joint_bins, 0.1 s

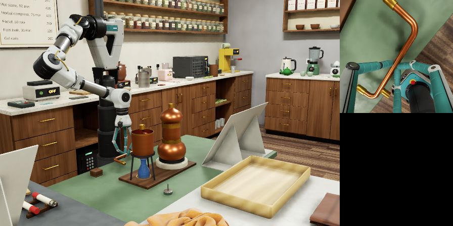R joints 46 55 -102 120 37 -66 -105, 346 -206 756, 3 0 -100, -99 -10 -3, 7, tips 0 -15 198, 5 6 196, -4 6 196. Torso joints 501. Base. Camera 1516 -1331 1292, -60 77 -20, 79 61 -1

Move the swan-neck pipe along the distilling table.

123 129 127 128 121 130 135 0 128 128 128 128 128 128 128 128 128 128 128 128 128
